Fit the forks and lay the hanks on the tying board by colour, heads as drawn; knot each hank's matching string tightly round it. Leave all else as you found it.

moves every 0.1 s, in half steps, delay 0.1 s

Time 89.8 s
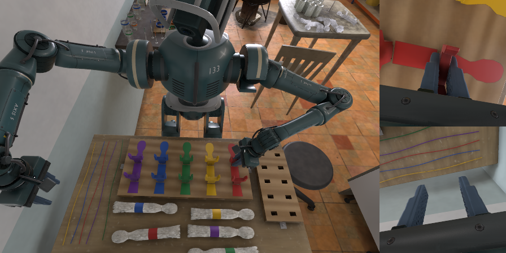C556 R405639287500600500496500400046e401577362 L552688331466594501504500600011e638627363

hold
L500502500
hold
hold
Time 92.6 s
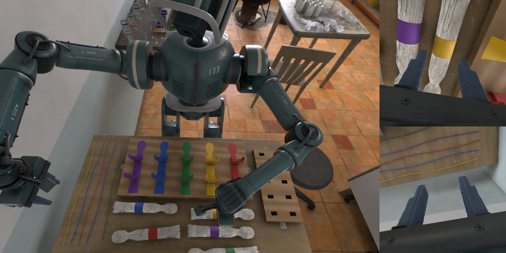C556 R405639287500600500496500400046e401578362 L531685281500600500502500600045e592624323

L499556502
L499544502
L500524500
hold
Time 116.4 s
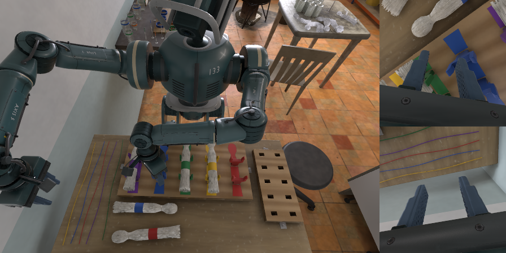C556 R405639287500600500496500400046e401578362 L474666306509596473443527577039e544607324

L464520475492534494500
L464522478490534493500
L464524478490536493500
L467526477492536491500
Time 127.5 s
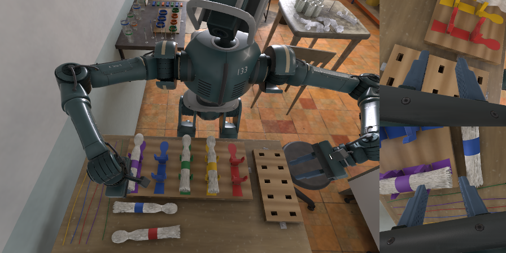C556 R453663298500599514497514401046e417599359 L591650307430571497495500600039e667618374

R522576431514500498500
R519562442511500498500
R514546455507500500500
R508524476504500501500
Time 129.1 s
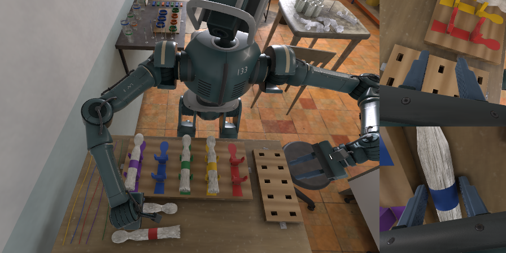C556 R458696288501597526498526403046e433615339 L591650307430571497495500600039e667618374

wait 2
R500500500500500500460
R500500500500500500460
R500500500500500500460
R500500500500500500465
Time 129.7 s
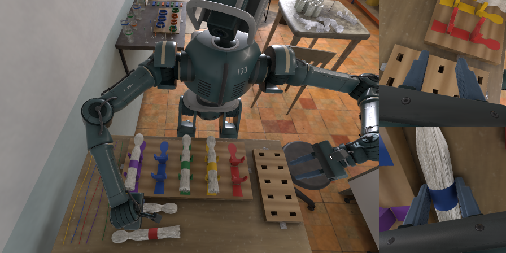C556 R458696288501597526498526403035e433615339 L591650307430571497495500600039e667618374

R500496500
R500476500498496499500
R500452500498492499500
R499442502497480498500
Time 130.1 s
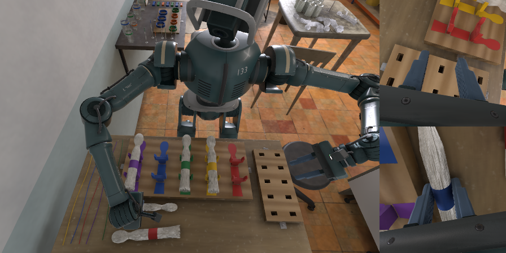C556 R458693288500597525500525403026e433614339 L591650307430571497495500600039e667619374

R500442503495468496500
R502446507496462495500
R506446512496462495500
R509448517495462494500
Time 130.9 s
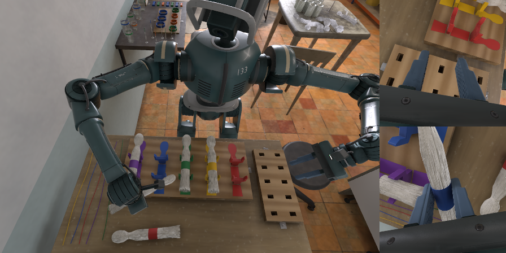C556 R460671294496598517549517414025e426603347 L591650307430571497495500600039e667618374

R518466536496462495500e482478527
R520472540496462495500
R522478544496464495500
R522484547496464495500
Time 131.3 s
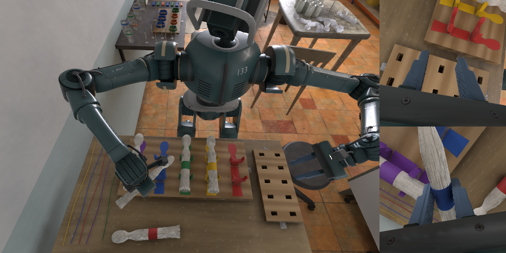C556 R464664302495599512572512431025e421599353 L591650307430571497495500600039e667619374

R522488547495462494500
R522494547495462494500
R524500548496462495500
R525508547496462495500
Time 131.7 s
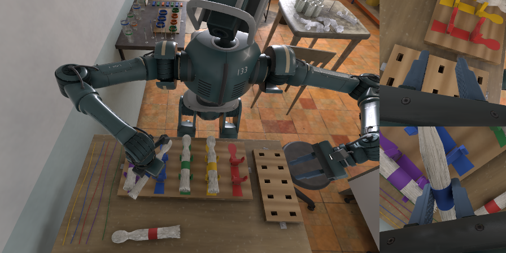C556 R469662312496600506588507454025e417599359 L591650307430571497495500600039e667619374

R523514545496464495500
R520524543496464495500
R518532536496462495500e487510513
R513542525496466495500e491512508
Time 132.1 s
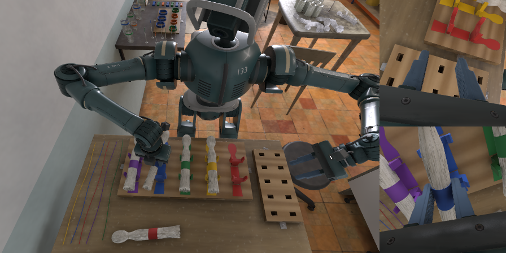C556 R474666322498600502598502480025e414602362 L591650307430571497495500600039e667619374

R509546514496474495500
R502548507498484496500
R500542503
R500526500
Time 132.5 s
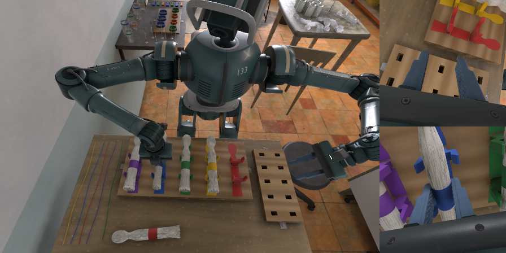C556 R475676324501600500600499496025e412605363 L591650307430571497495500600039e667619374

hold
hold
hold
R500500500500500500521
hold
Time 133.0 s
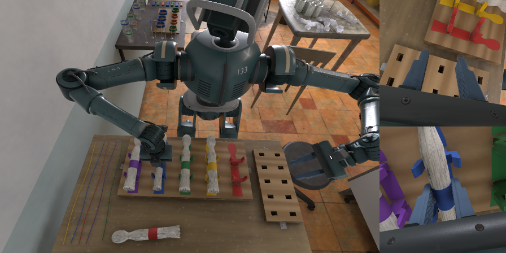C556 R475678324501600500600499496025e412607363 L591650307430571497495500600039e667619374

hold
hold
hold
hold
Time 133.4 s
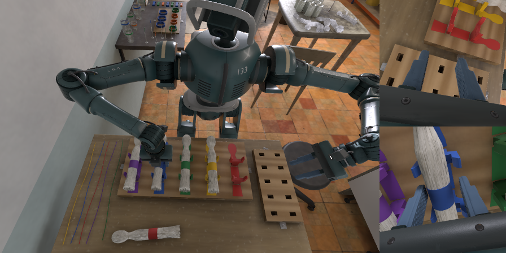C556 R475678324501600500600499496046e412607363 L591650307430571497495500600039e667619374

R500486500
R500462500
R500448493499508502500
R500452480499520502500
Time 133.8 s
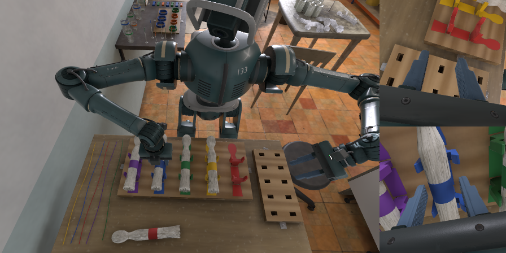C556 R475673324501600500600499496046e412606364 L591650307430571497495500600039e667619374

R497464465502530501500
R495480454502534501500e513482483
R496492446500536500500e517486478
R497498445500538500500e519492475
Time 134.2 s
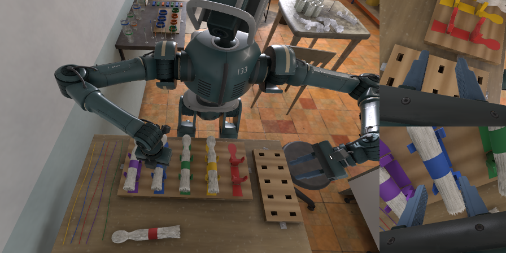C556 R475666316500600500597500474046e414602361 L591650307430571497495500600039e667618374

R497502445500538500500e519496475
R495504444500536500500
R495506444499536502500
R496508446499536502500
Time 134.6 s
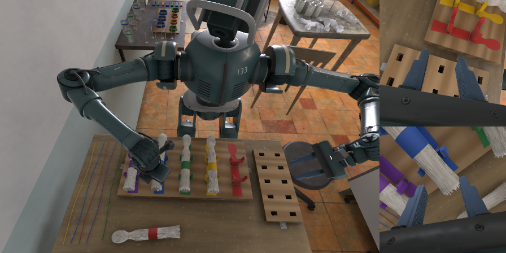C556 R474667304500600501586500449046e419601356 L591650307430571497495500600039e667619374

R496510446497536500500
R496510446498536499500
R496510446500536500500
R496512446499536502500
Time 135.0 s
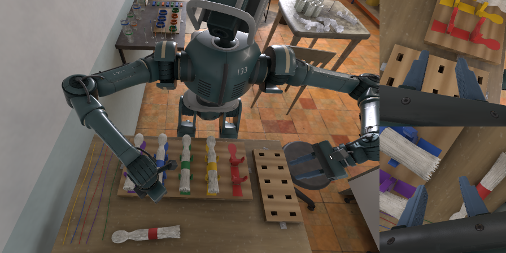C556 R473669293500600500569500427046e424602350 L591650307430571497495500600039e667619374

R496514446499538502500
R496514446500536500500e531502473
R497516448500536500500
R496518449499536502500
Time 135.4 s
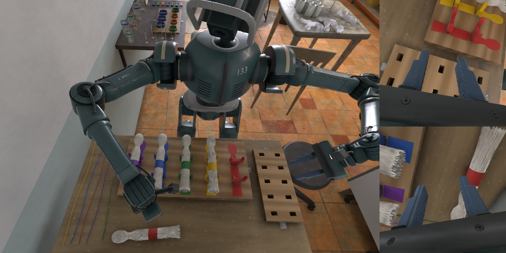C556 R472672281500600501546500411046e430603343 L591649307430571497495500600039e667619374

R496520449497536500500
R494522448497536500500
R496524452499536502500
R497524458500534500500
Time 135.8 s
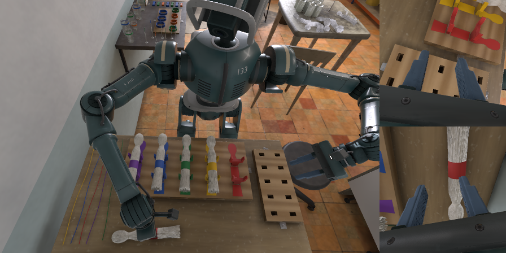C556 R471676271500600500521500402046e437606337 L591650307430571497495500600039e667618374

R497518468500524500500
R498508483
R500502497497502500500
hold
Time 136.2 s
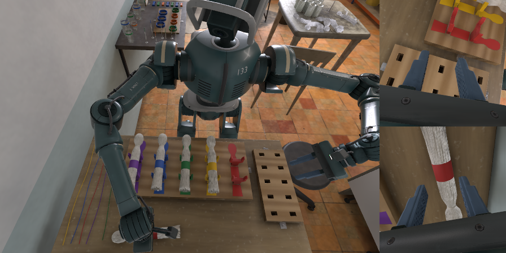C556 R471679265500600501507501400046e443610333 L591650307430571497495500600039e667618374

R500500500500500500500
R500500500
hold
R498510499
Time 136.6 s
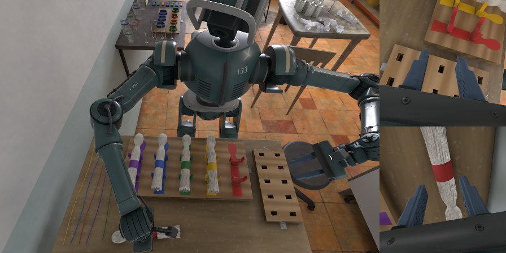C556 R471679265500600500507500400046e443610333 L591650307430571497495500600039e667618374

R498532499
R498552499
R498562499
R500558500
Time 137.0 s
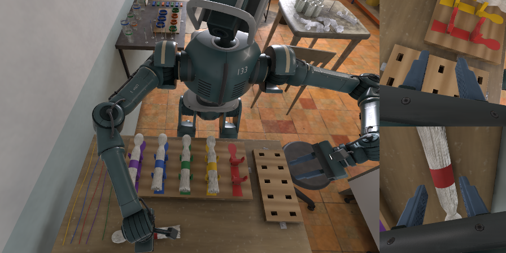C556 R470687265500600500507500400046e444613333 L591650307430571497495500600039e667618374

R502550501
R500534500
hold
hold
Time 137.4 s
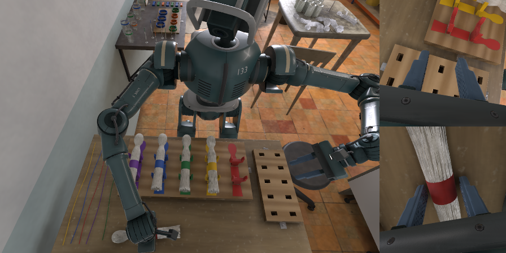C556 R470696265500600500507500400046e445619332 L591650307430571497495500600039e667618374

hold
hold
R500500500500502500460
R500500500500502500460
R500500500500500500460
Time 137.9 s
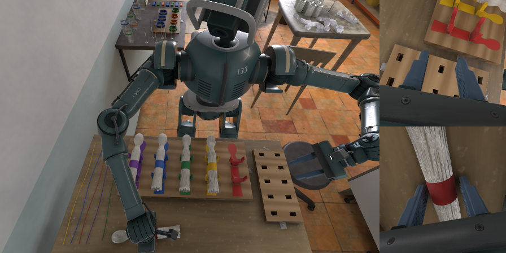C556 R470696265500600500506500400045e445619332 L591650307430571497495500600039e667618374

R500500500500500500464
hold
hold
R503496500
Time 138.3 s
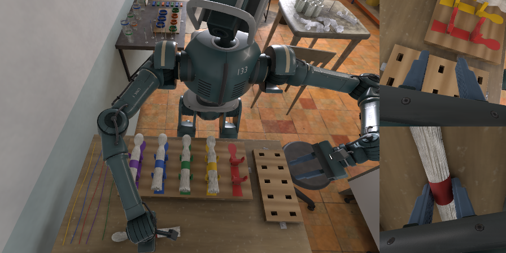C556 R470696265500600500506500400026e445619332 L591650307430571497495500600039e667618374

R506472502500504500500
R512446507500510500500
R525432517500520500500e488454509
R539430528500532500500e491448508
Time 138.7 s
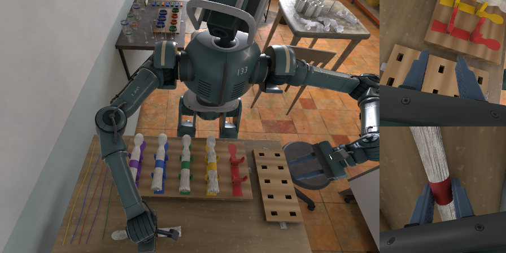C556 R471691265500600500502500400025e444615332 L591650307430571497495500600039e667618374

R547434534500538500500e497446508
R555438537500538500500e498454509
R558444539502538501500e505458506
R561450542502538501500
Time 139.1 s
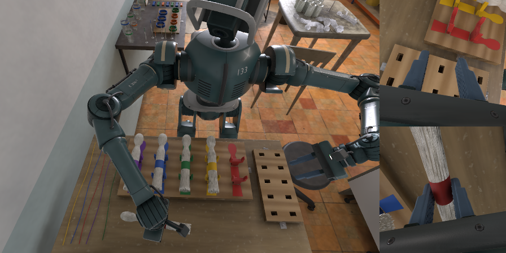C556 R481677272500600499477500403025e443605334 L591650307430571497495500600039e667619374

R564456544500538500500
R569460545500538500500
R570466546500538500500
R571474549500538500500
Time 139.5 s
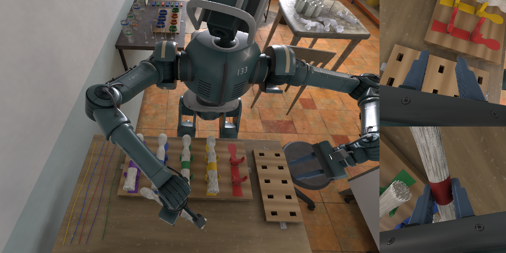C556 R495667281500600500451500413025e445597335 L591650307430571497495500600039e667619374

R571478549500538500500
R574482549500540500500
R574486549500538500500
R575492550500538500500
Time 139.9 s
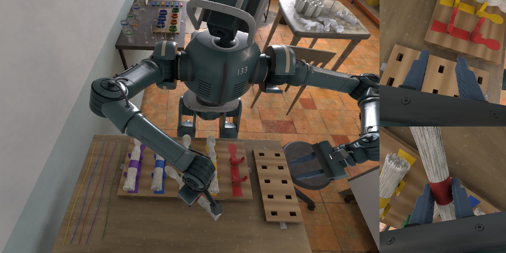C556 R510662292500600500428500430025e451591335 L591650307430571497495500600039e667619374

R574496549501538498500e548474496
R572500550501538498500e554476496
R572504550500538500500
R575508550500538500500
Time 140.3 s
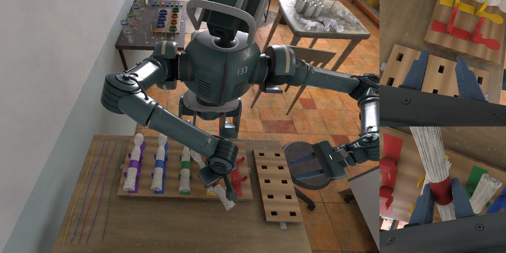C556 R526661303500600500412500453025e461586334 L591650307430571497495500600039e667619374

R574512549500538500500
R572518550500540500500
R571524549500540500500
R566532545500536500500
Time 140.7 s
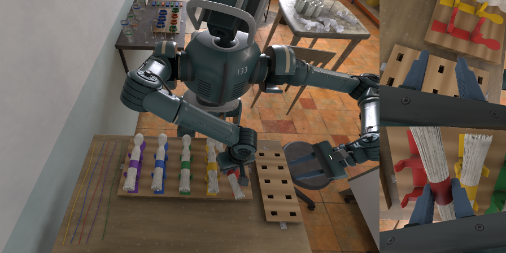C556 R542664313500600500402500480025e475583333 L591650307430571497495500600039e667618374

R550540533498530499500
R531546521498522499500
R513548510500512500500
R503542502
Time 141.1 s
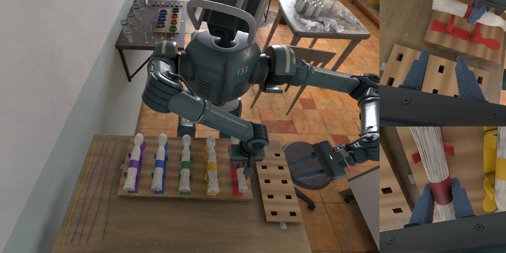C556 R553672321500600500400500502025e487585333 L591650307430571497495500600039e667618374

R500526500
hold
R500500500
hold
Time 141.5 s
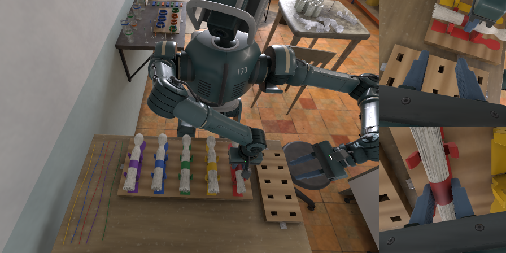C556 R554678321500600500400500504025e489588332 L591650307430571497495500600039e667618374

R500500500500500500521
hold
hold
hold
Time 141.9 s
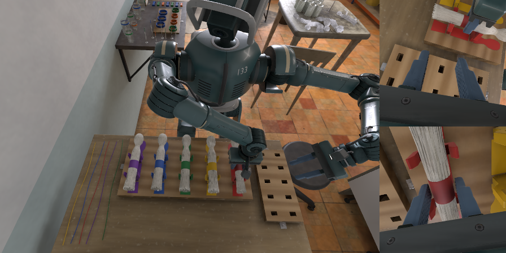C556 R554678321500600500400500504040e489588332 L591650307430571497495500600039e667618374

hold
hold
R500496500
R500476500
R500452500
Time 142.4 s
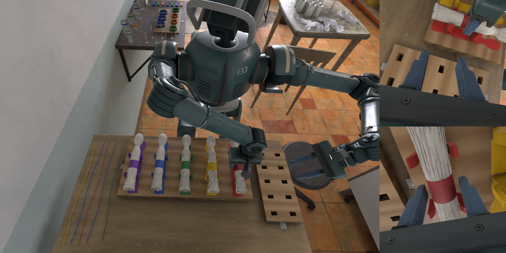C556 R554678321500600500400500504046e489587332 L591650307430571497495500600039e667618374

R500432500
R500424500
R501434498
R501450498
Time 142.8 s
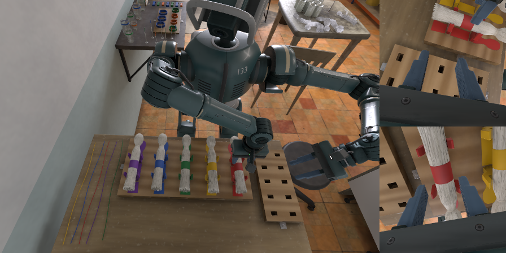C556 R554663321500600500400500504046e486581334 L591650307430571497495500600039e667618374

R500474500
hold
hold
hold
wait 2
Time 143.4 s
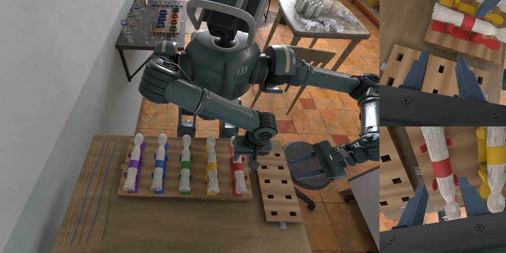C556 R554658321500600500400500504046e485579335 L591650307430571497495500600039e667618374

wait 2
B496499500
B486498500
B472496500
B458495500
B448493501
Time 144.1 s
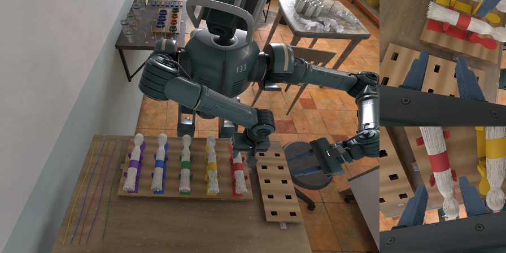C556 R553659326500600500400500504046e484579341 L591650312430571497495500600039e666618379

B441492501
B440492500
B445493500
B453494500
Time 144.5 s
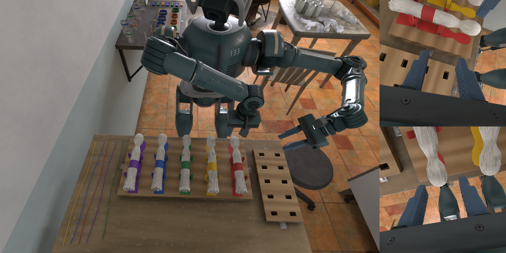C556 R551658351500600500400500503046e482579365 L588649337430571496495500600039e664618404

B464495501
B478497500
hold
hold
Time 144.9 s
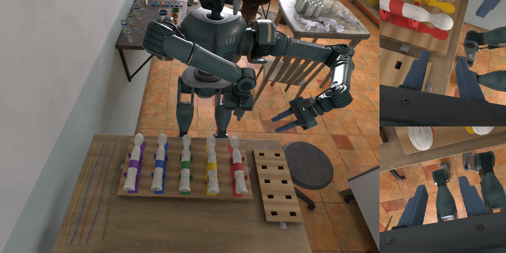C556 R550658368500600499400500503046e481579381 L587649354430571496495501600039e663618420

hold
hold
hold
hold
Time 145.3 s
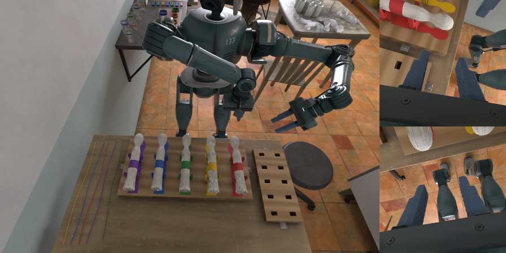C556 R550658367500600500400500503046e481579381 L587650353430571496495500600039e663618420

hold
R470496500500500500468 L474502491499500504511
R436492501 L446506479499500512500
R407494500 L419508468499500517500
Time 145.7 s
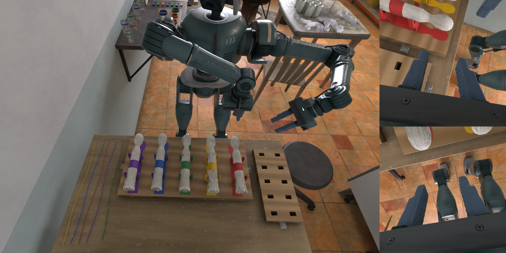C556 R548658367500600500400500503042e479578381 L586650352429570496495500600044e662619419

R393498502 L405510460500500520500
R386500501 L394510457499500522500
R386502501 L394510457499498522500
R386506501 L393510456497498523500e455524433
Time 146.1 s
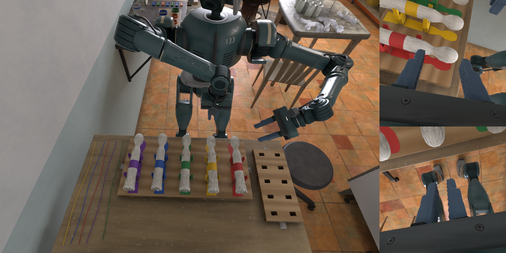C556 R526657368500600499400500503014e458576385 L566652344420559497496500600050e656622406

R388510502 L396510456497500523500e448526433
R386512501 L394510454499500524500e440536434
R386514501499500502500 L394510454499500524500e433538436
R387516499494500501500 L394510457497498523500e428542443
